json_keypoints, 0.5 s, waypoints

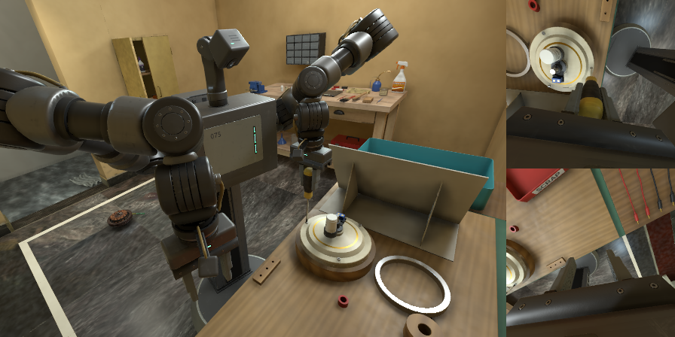R 490 -271 248, 0 0 -100, 0 -100 0, 56. L 350 119 230, 0 1 -100, -99 -17 0, 29. Base. Camera 787 -345 634, -75 46 -48, 56 83 -7
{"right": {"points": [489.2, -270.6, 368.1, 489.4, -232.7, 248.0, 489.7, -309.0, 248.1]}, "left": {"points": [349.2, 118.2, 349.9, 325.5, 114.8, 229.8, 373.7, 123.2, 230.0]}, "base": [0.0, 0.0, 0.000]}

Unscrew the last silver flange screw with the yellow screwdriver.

{"right": {"points": [490.1, -270.5, 368.0, 490.4, -232.6, 247.9, 490.6, -308.8, 248.0]}, "left": {"points": [346.2, 117.6, 346.9, 344.7, 108.4, 226.8, 348.6, 128.0, 226.9]}}
